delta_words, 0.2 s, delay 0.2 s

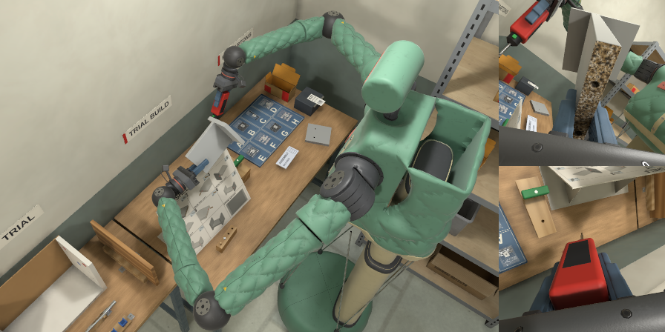R -75 1358 1317, -28 90 -35, -55 -44 -71, 42. L -127 1391 1031, 70 -21 68, 55 -46 -70, 16. Base. Camera 2596, 3 81 59, 100 -4 0

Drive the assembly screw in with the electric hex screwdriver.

R right 6 down 91 near 27 tipaway 14 ccw 1 tipright 11 close 10 L left 1 up 1 tipaway 0 close 16 B500500500
